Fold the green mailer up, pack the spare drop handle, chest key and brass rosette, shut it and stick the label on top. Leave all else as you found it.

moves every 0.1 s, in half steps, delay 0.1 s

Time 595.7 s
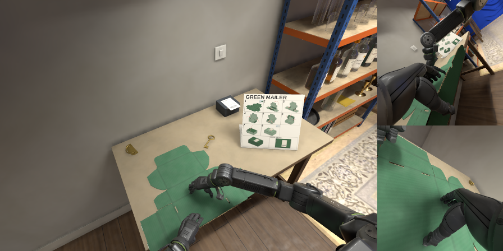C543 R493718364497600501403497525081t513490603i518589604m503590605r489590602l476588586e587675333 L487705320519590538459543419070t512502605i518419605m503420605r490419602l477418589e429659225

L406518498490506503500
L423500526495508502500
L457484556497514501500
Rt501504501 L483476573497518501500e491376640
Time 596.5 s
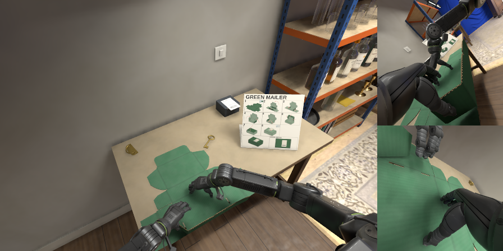C543 R493718364497600501403497525081t513490603i518589604m503590605r489590602l476588586e587675333 L475704334523592531445538426072t514505604i518420605m503420605r490420602l477419589e424626251

L576506519497522501500t500475501i500511501m500505500e530498567
L577514500500522500500t501474499i500511500m500506499
L574520479500522500500t502475497i500511500m500506500
L564524467500520500500t502476493i500514498m500511499r500502500l500501501
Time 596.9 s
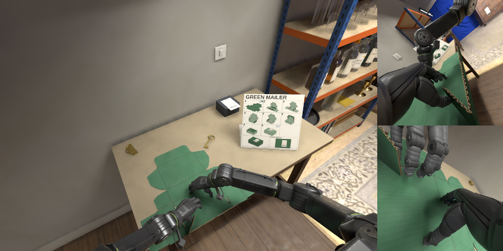C543 R493718364497600501403497525081t513490603i518589604m503590605r489590602l476588586e587675333 L488706336526593527435538434040t513482605i518432606m503426605r490425602l477423591e430623264

L543518472500514500500t500518499i500494499m500501500
L516506487t499529500m500498500r500501500
L475484514t499536501
R507514498 L438466532t500524498i500495500e513444522
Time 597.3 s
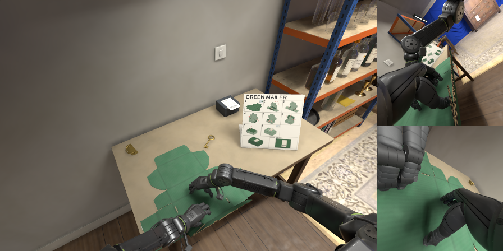C543 R493718364497600501403497525081t513490603i518589604m503590605r489590602l476588586e587676333 L493708333528593525430538439055t512496604i518429605m503428605r490426602l477426592e431625266

R515494489498504499500 L408464529e503446503
R523472474502508507500 L392470512498498499500t501500500i500497500m500497500r500498500l499497499e489470479
R533464453504512517500 L384480496501490498500t500491502i500498500e475498454
R540464434509516527500t500498500m501502500 L379482492504482495500t500491502i500497500m500497500r500497500l499496499e467522436
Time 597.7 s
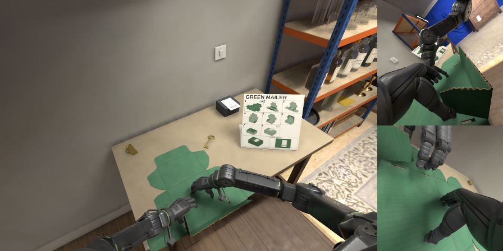C543 R495716362495600502404494527079t513494604i518589604m502582607r489590602l476588586e590676333 L478703337529592525431538439067t513506603i518426605m503426605r490426602l477426592e431618266

R547474424509518531500t500496500m501508499 L378486500509476493500t500494501e466544431
R546482425509516531500m501508498e557528458 L378492515512474492500l500497499e475558441
R533496448506512524500t500498500m500505498e557528447 L383498536518474488500e488574463
R517510472e530520462 L387502553521476484500e502580490
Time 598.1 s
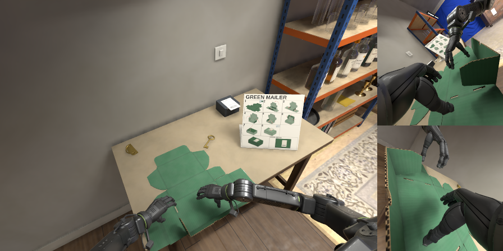C543 R502712350478597509410476536081t513490603i518589604m503588606r489590602l476588586e604682325 L457701338529590534442545432061t513498604i518424605m503424605r490423602l477422591e425623254

R507512492e509512476 L392504563526476482500e515582517
R503508499500500500500m500501500 L398506564526478482500t500498500i500501500r500502500l500502501
R503504499 L420518553525480484500t500493500i500503500m500502500
R503506499 L443532536524482488500t500497500
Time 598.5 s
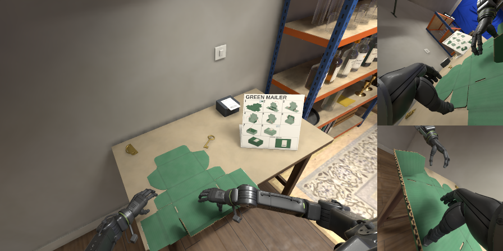C543 R503714348475596510411473537081t513490603i518589604m503589605r489590602l476588586e608684320 L438702350533580549456559433060t513497604i518424605m503424605r490424602l477423591e427635255

R503510499 L469548520521484491500t500495500i500503500r500503500l500503501
R503510499 L488554510518486492500t501487500i500507500m500505500
L512542513t500498500i500501500m500501500
L534524522507494498500t500503500m500501500l500499500
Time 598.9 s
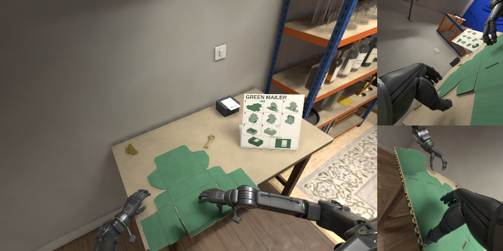C543 R503715348475596510411473537081t513490603i518589604m503590605r489590602l476588586e608684320 L432710354534572561466569437046t513488605i518430605m503428605r490427602l477426592e433649260

L549508529l500499500
R503502499t500499500 L554502532i500499500
L554498532l500499500
R503502499500500500500 L551498530
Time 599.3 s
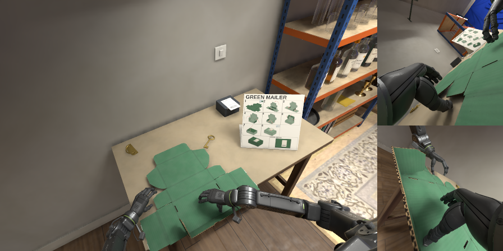C543 R503715348475596510411473537081t513490603i518589604m503590605r489590602l476588586e608684320 L439713359533571563467571437052t513493604i518428605m503428605r490427602l477425592e436653263

R500504500497500490500 L537498521
R497504501492500482500
R495504502490500475500
R495504502489500472500
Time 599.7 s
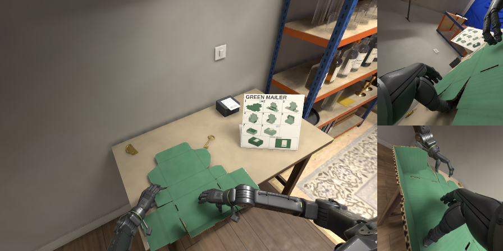C543 R503716348482598507409481538081t512489603i518589604m503590605r489590602l476588586e606684321 L444713362532571563467571437052t512493604i518428605m503428605r490427602l477425592e437653265

R496502500488500470500t501500500
R497504501487500472500
R498508499493500480500 Lt502501500
R500512500 Lt502502500
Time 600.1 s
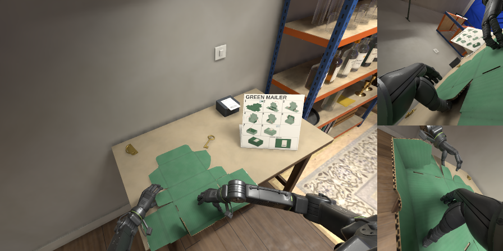C543 R502718348499600500408499538081t513489603i518589604m503590605r489590602l476588586e598682326 L444713362533571563467571437052t512492604i518428605m503428605r490427602l477425592e437653265

hold
R503512499t499500500
hold
R502510501497500497500m501499502
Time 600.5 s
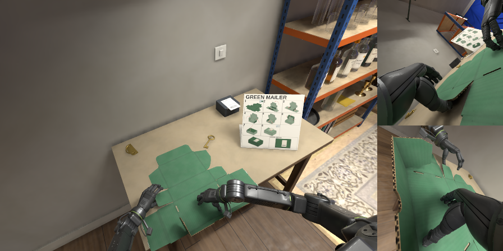C543 R502718348500600501408500538081t513489603i518589604m503590604r489590602l476588586e597682326 L445713362533571563467571437053t512493604i518428605m503428605r490427602l477425592e437653265

Lt502502501
hold
hold
Lt502502500
Rm501499502
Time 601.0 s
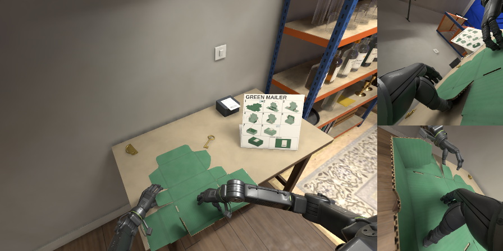C543 R502718349499600501408499538081t512489603i518589604m504589605r489590602l476588586e597682326 L445712362533571563467571437052t512493605i518428605m503428605r490427602l477425592e437653265

hold
Lt502503500
hold
Rm500500502
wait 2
L515482510496502500500
L530466522492506503500t502503499
L542450529492508505500
L547448529492510505500
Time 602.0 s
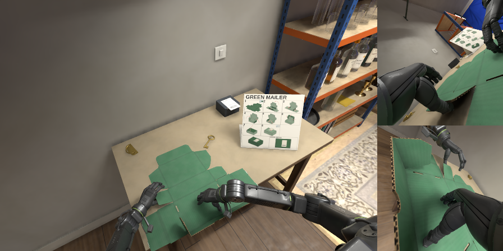C543 R502718349499600501408499538081t512489603i518589604m503589606r489590602l476588586e597682326 L447710364533573560465568436057t513497604i518428605m503428605r490427602l477425592e437651265

L551454528492510505500t502498500
L558464529492510503500t501497500
Rm500501501 L563480531492510503500e519478539
L565496531492510505500t500496501
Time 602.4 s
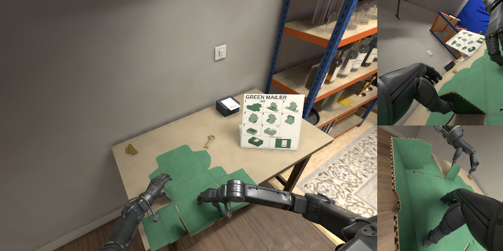C543 R502718349499600501408499538081t512489603i518589604m503589606r489590602l476588586e597682326 L457703369534577554459564435056t514496604i518428605m503428605r490427602l477425592e436644269

L563512531492510505500
L558528529492510505500t500496501
L548542525492508505500
L540550520493508506500t500496500
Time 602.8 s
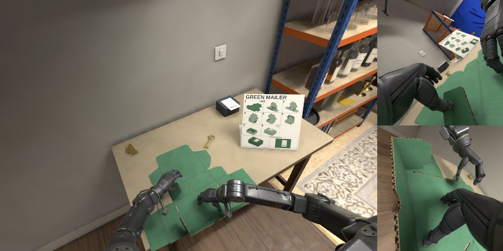C543 R502718349499600501408499538081t512489603i518589604m503590606r489590602l476588586e597682326 L467706374535580548453559435053t513494605i518428605m503428605r490427602l477425592e442643277

L525538512
L508512501
Rm500501500 L480466486
R501512498 L456432470500500500500t500502500
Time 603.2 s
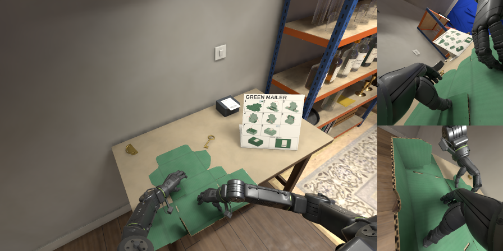C543 R502718349499600501408499538081t512489603i518589604m504590605r489590602l476588586e597682326 L471711376534582545450557435050t513490605i518428605m503428605r490427602l477425592e448647281

L425424450
L409442431t500503500
L404474414
Rm500500502 L410496399501502498500e449484427
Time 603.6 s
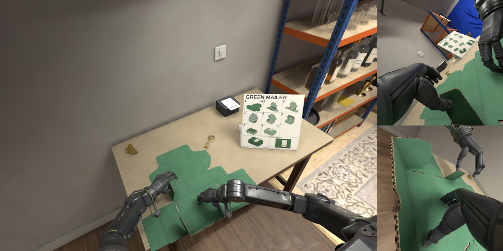C543 R502718349499600501408499538081t512489603i518589604m503590604r489590602l476588586e597682326 L459700367534582546450557435052t513492605i518428605m503428605r490427602l477425592e437638273

L429510385504504495500
L448514373507504492500
L462518365508506490500
L470520362510506491500
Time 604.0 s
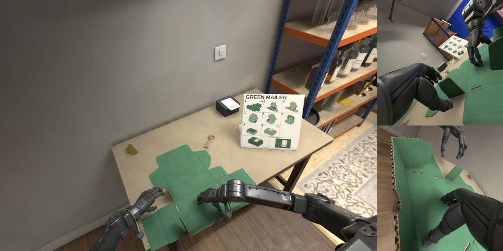C543 R502718349499600501408499538081t512489603i518589604m503590605r489590602l476588586e597682326 L447702347537580547450560437053t513493605i518428605m503428605r490427602l477425592e428635258

L474520361510508491500
L476520362510506491500
L476520362511508489500
L477524369510506491500
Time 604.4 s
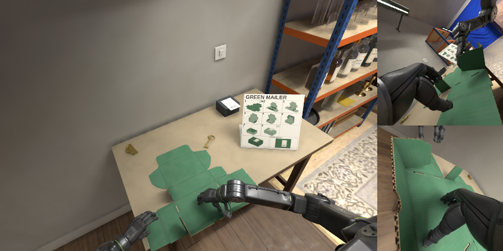C543 R502718348499600501408499538081t512489603i518589604m503590605r489590602l476588586e597682326 L442706323542575551452566443053t513493605i518428605m503428605r490427602l477425592e423637239

L487552405507506492500
L500576451504504495500
Rm501500501 L519566495
L533534519
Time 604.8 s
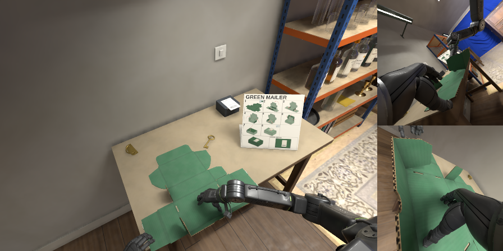C543 R502718348499600501408499538081t512489603i518589604m503590605r489590602l476588586e597682326 L440715308547571553453571447053t513493605i518428605m503428605r490427602l477425592e423642231

L540506528
Rm501501501 L540492528
L531468525500500500500
L521446519
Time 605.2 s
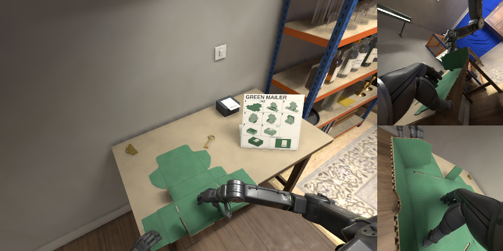C543 R502718349499600501408499538081t512489603i518589604m503590605r489590602l476588586e597682326 L447717313547571553453571447053t513494605i518428605m503428605r490427602l477425592e424645234

L519434522
L525434529t500499500
L537442538497500501500
L544448541494500504500
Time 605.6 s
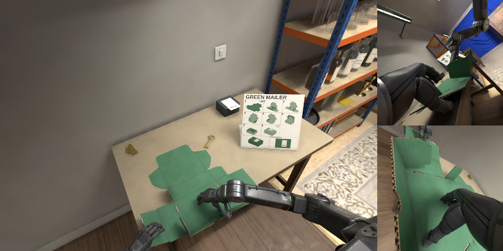C543 R502718348499600501408499539081t512489603i518589604m503590605r489590602l476588586e597682326 L450707317547571553453570447054t513494604i518428605m503428605r490427602l477425592e422640232

L552456543488500510500
L556460545483500517500
Rm502501502 L556466545475500520500t500498500
L554470542471502525500t500497500
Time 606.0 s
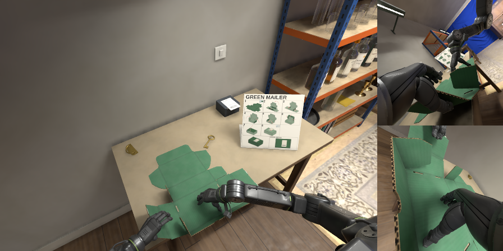C543 R502718348500600501408499539081t512489603i518589604m503589605r489590602l476588586e597682326 L459700324541578547448562442056t512497604i518428605m503428605r490427602l477425592e422635234

L554478538468502526500t500495500
L550480532468500528500t500496500
L547484529468500528500
L547488529467500530500
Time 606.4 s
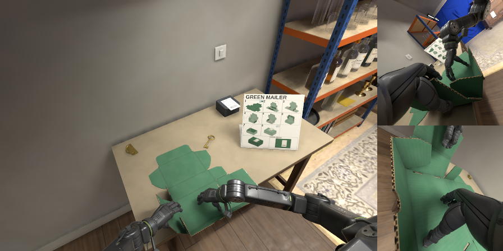C543 R502718349499600501408499539081t512489603i518589604m504590606r489590602l476588586e597682326 L468697330528591530439541432052t512493604i518428605m503428605r490427602l477425592e422624244

L549494529467500530500
L551498530467500530500
Rm501502500 L553504529470500529500t501498501e578430609
L555506530470500527500e579452597
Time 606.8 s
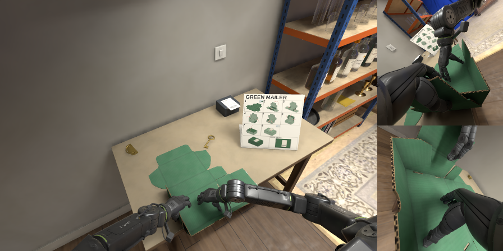C543 R502718349499600501408499539081t512489603i518589604m504590606r489590602l476588586e597682326 L476696334511599512434516426052t512493604i518428605m503428605r490427602l477425592e431607262

L545504524479500520500t501498501e558476567
Le532492538
Rm500501501 L489490496t501498500i500501500r500503500l500503500
L457476479t501492500i500504500m500502500r500506500l500507500e470498461
